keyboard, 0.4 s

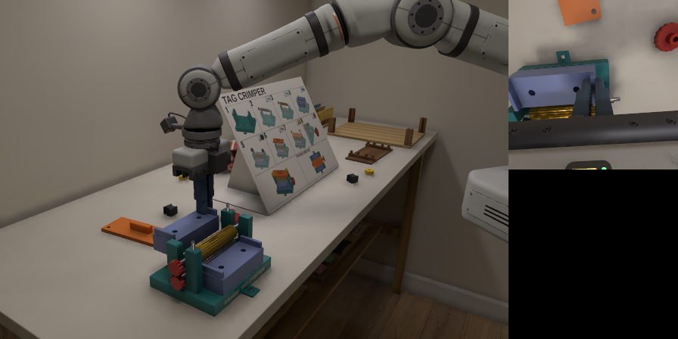R -87 337 724, 1 100 0, 54 0 84, 5. Base. Camera 437, 1 34 94, 100 -2 0

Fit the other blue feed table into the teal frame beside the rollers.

> d7 f9 s5 x5
